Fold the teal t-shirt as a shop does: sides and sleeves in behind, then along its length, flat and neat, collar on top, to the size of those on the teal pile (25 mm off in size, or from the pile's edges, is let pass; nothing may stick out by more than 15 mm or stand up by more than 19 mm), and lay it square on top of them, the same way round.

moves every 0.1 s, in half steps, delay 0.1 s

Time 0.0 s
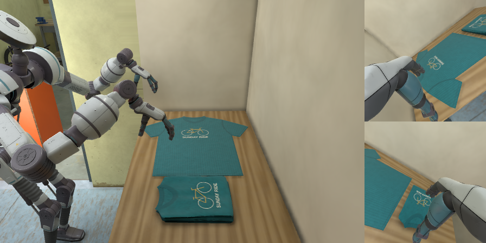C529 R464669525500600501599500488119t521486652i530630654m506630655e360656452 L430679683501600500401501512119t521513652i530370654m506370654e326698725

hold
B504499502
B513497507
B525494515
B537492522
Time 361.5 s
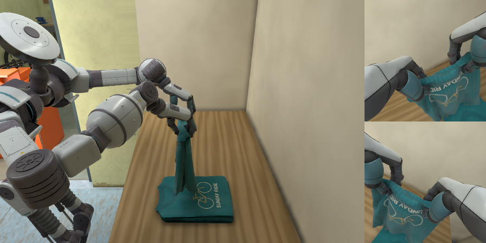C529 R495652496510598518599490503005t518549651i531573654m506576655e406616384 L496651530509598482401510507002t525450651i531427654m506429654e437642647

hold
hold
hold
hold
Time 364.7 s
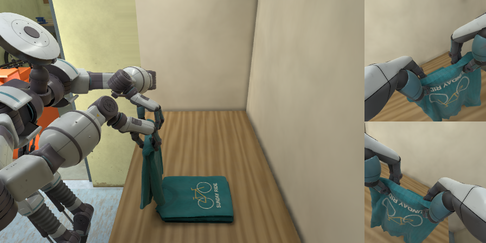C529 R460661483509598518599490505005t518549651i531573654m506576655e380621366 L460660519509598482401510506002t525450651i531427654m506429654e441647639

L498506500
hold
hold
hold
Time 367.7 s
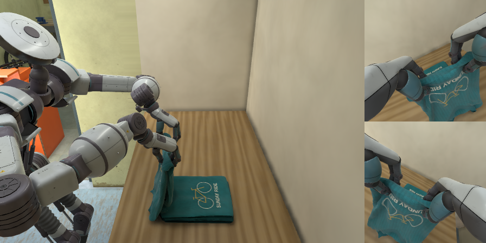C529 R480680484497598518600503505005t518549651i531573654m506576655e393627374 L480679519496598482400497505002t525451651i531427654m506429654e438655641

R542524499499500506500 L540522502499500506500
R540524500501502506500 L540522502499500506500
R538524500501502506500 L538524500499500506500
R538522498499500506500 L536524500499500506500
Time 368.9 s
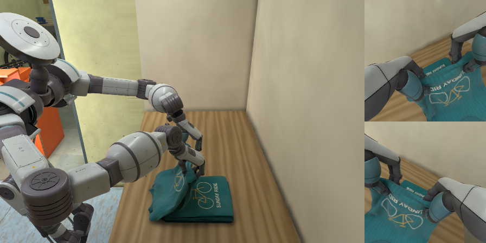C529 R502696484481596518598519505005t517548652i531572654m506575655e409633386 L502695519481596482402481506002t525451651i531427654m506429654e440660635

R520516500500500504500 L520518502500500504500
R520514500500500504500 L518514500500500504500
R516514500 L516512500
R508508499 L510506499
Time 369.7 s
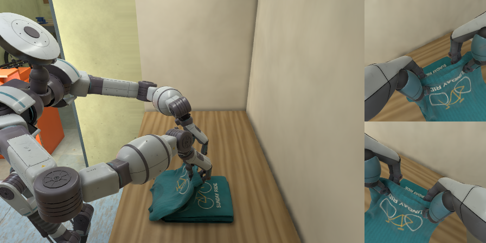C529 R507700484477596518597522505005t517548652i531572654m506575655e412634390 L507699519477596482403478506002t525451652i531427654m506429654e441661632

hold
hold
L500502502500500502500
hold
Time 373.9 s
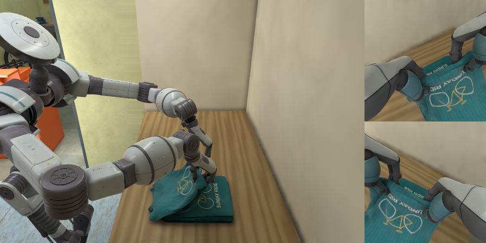C529 R513704484472594519596527505005t517548652i531572654m506575654e417636395 L513703519472594482404473505002t525451652i531427654m506429654e443662628

R530522497499500506500 L532522501501500506500
R532526499501500508500i498482493 L532528501499500508500
R534528498501500508500 L532528499499500508500
R534532498499500508500i499482493 L532530501501500508500
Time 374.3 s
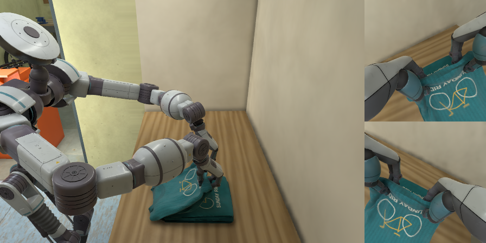C529 R519709483467592519594533506005t517548652i530572654m506575654e422639401 L520708519466592482406467506002t525451652i531427654m506429654e445663623

R534530498499502508500 L532530501501500508500
R532530499499502508500e526508539 L532532501501498508500
R532532501499500508500t507527489e527508541 L532532501499498508500
R530532501499500508500 L530532501499500508500
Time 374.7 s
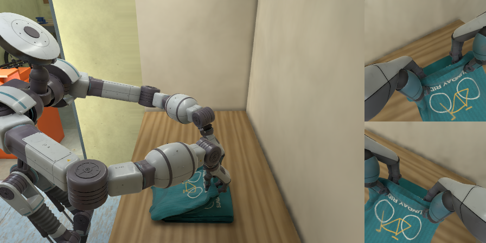C529 R526716483460590518592539505005t517548652i531572654m506575654e428641410 L526715518460590482408460505002t525451652i531427654m506429654e447664616

R528536499499500508500 L528534501501500508500
R528532499499500508500 L526530499501500508500
R524532499499500508500 L524530499501500508500
R520530500499500506500 L520530502501500506500
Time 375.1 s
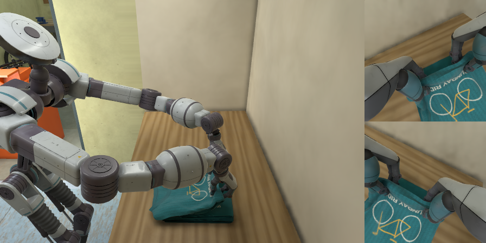C529 R532723483454587518589546505005t517548652i531572654m506574654e433646420 L532722518453587482412454506002t525451652i531427654m506429654e449665608

R518528500499500506500 L518528500501500506500
R516526500499500506500 L516526500501500506500
R514524500499500506500 L512522501500500504500e506496477
R510520499 L510520501500500504500
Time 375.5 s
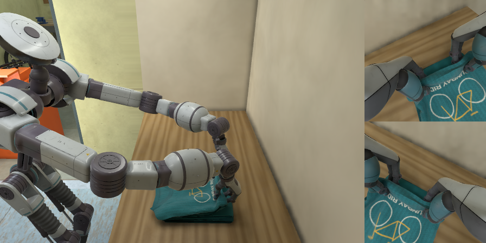C529 R536729483449584518586551505005t517547652i531571654m506574654e436649429 L536728518449584482414449506002t525451652i531427654m506429654e450665601

R506516499500500504500 L508514499498500504500
L504512500
R502504500 L502504502
hold
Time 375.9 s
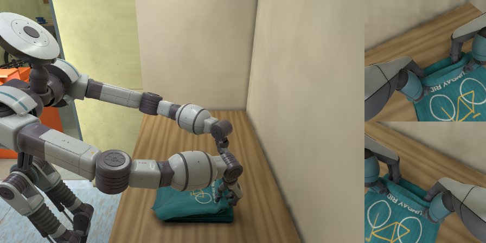C529 R537731483447583518585553505005t517547652i531571654m506574654e437650433 L537731518447583482416447506002t525451652i531427654m506429653e450666598

hold
hold
hold
hold
hold
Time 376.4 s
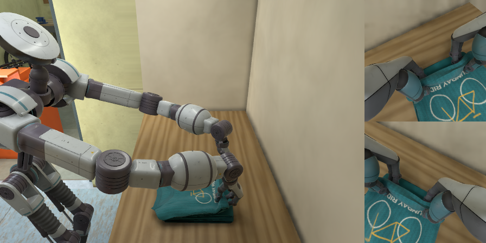C529 R537731483447583518585553505005t517547652i531571654m506574654e437650433 L537731519447583482415447506002t525451652i531427654m506429653e450666599

hold
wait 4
R504500500500500498500t507527489 L504500500502500496500t500476490i498519493
R506502499499500494500t506519493i499488495m501492497 L506500499501500494500t499484494i498514495m500505498
R506502499499500492500t505502499i499499499m500499499 L506502501499500494500t497500499i498502499m500497500
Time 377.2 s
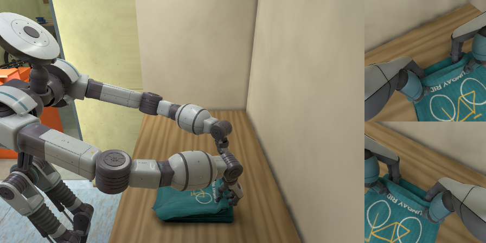C529 R538732483449584518586551505005t518547652i531572654m506574654e437650432 L538731518449584482414449506002t525451652i531428655m506429654e450666599

R504502500501500492500t504495501i499502500m500499500 L506502501499500492500t497506501i499499500m500497501
R506502499501500492500t504491501i499506500m500504500 L506502499499500492500t497511502i500495500m500494501
R506502501499500492500t503494501i500503500m500502500 L506502499501500492500t497508502i500497500m500497501
R506500501499500492500t502492500i500505500m500505500 L506502499501500492500t498509501i500494500m500495500
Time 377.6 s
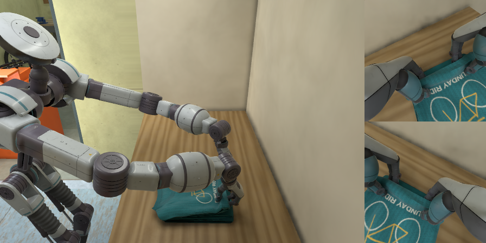C529 R539732483454587518589546505017t522539653i530577654m506577654e436651429 L539731519454587482411454505016t522460653i530424655m506424655e450666601

R506500499501500494500t501495500i500502500m500502500 L506500499499500492500t499502500i500499500m500499500
R506502499501500494500t500494500i500504500m500504500 L504500500499500492500t500503500i500497500m500496500
R506502499501500492500t499499500i500502500m500502500e497494488 L504502500499500492500t500499500i500499500m500499500
R506500499499500492500t499497500i500505500m500505500e497492486 L506502499499500494500t500503500i500496500m500496500
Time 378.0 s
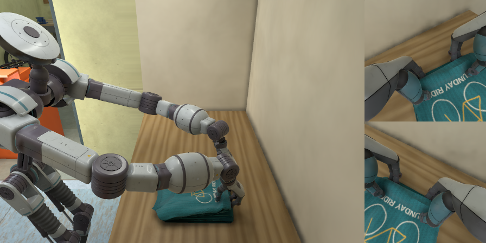C529 R540733483459589518591541506027t522533653i530581654m506581654e435651427 L541732518459590482409460506023t521464654i530421655m506420655e449667603

R506498501499502492500t499500500i500502500m500502500 L506502501499500494500t500500499i500499500m500499500
R504502502501500492500t500496500i500505500m500505500 L506502501499500492500t500504500i500497500m500496500
R506498499501500492500t500499500i500501500m500502500 L506498501499500492500t501501500i500499500m500499500
R506500499499500492500t500496500i500504500m500505500 L504498500501500492500t500504500i500496500m500496500
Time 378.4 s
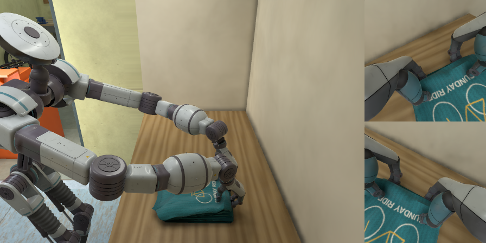C529 R542732483464592518593535505034t521531653i530585654m506585654e434650424 L542732519464591482407464506028t521466653i530418655m506418655e448668605

R506500499499500492500t500499500i500501500m500501500 L504500498501500492500t500501500i500499500m500499500
R504500502501500494500t500496500i500504500m500504500 L506502499499500492500t500504500i500496500m500496500
R506500501501500494500t500499500i500501500m500501500 L506500499499500492500t500501500i500499500m500499500
R506500499499500492500t500495500i500505500m500504500 L506500501499500494500t500504500i500496500m500496500
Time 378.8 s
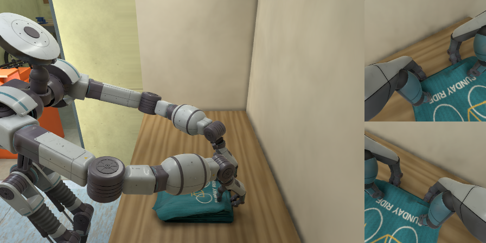C529 R544733483469593518595530505039t521528653i530588654m506588655e433651423 L544732518470594482405470506034t521469653i530415655m506415655e448669607

R506500499499500492500t500498500i500501500m500501500 L506500501499500494500t500501500i500499500m500499500
R504500500501500492500t500495500i500504500m500504500 L506500501501500492500t500504500i500496500m500496500
R504500500501500494500t500494500i500506500m500506500 L504500500501500492500t500507500i500494500m500494500
R504500500500500496500t500491500i500510500m500510500 Lt500510500i500491500m500490500
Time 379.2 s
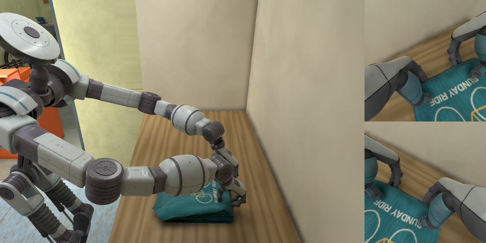C529 R545733483474595518597525505048t521524653i530592654m506592655e432651421 L545732519475595482403475506041t521472653i530411655m506411655e447669608

R502500502500500498500t500492500 L502500500t500511500i500489500m500489500
Ri500505500m500505500 Lt501509500m500492500
hold
hold
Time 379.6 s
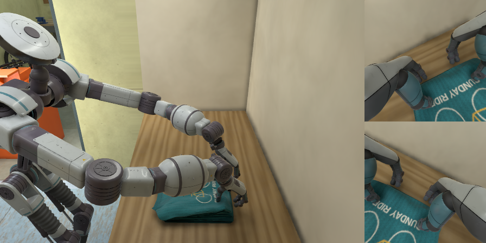C529 R545733483475595518597524505063t521516653i530600654m506600655e432651421 L545732519475595482403476506063t521484653i530400655m506400655e447669608

Lt500501500
hold
R502496500 L502496500500500498500
R504490500500500498500 L504490500i500499500m500499500e502490504
R506484499500500496500t500499500i500501500m500501500 L506484499500500496500e502486504
